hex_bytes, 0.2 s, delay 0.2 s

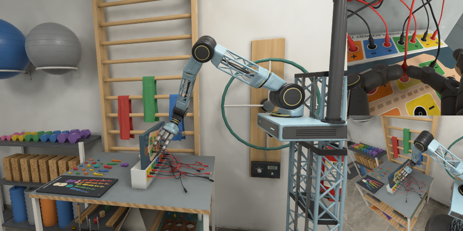R -92 411 1364, -48 81 -33, -7 -42 -91, 4, tips 0 -16 158, 30 94 177, 0 11 161, -30 94 177. Camera 1394, -1 15 99, 100 4 0

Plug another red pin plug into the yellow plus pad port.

7FD7FC7FE800800800FFF800800800800800800800800800800800800
